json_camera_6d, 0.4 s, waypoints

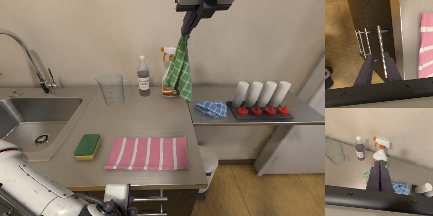R 74 -245 471, -15 6 99, 98 -12 15, 2. L -101 298 449, 0 44 90, 0 -90 44, 29. Base. Head 0 37. Camera 1378, 0 -80 -60
{"right": {"position": [0.074, -0.245, 0.471], "rotation": [-0.132, -0.991, 0.039, 0.981, -0.124, 0.151], "gripper": 0.002}, "left": {"position": [-0.101, 0.298, 0.449], "rotation": [-1.000, -0.001, -0.001, 0.000, -0.897, 0.442], "gripper": 0.029}, "base": [0.000, 0.000, 0.000], "head": [0.001, 0.648]}

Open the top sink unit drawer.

{"right": {"position": [0.074, -0.245, 0.471], "rotation": [-0.132, -0.991, 0.038, 0.980, -0.125, 0.152], "gripper": 0.004}, "left": {"position": [-0.101, 0.321, 0.525], "rotation": [-1.000, 0.001, 0.005, 0.000, -0.982, 0.191], "gripper": 0.029}, "base": [0.000, 0.000, 0.000], "head": [0.001, 0.649]}
